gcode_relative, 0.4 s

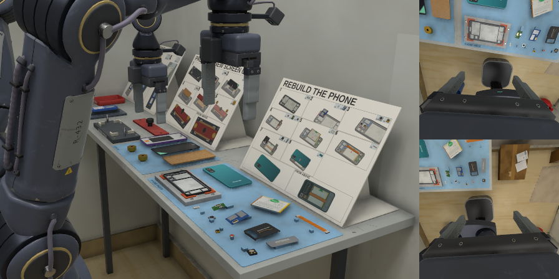R 398 -200 328, 0 0 -100, 0 -100 0, 110. L 417 156 231, 0 0 -100, 0 -100 0, 110. Base. Camera -40 -831 515, 51 80 -31, 84 -54 0

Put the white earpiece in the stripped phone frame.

T1 G91 G1 X0.9 Y1.8 Z0.0
T2 G91 G1 X0.6 Y1.4 Z-0.4
M100 (base) 71.8 78.9 -0.1
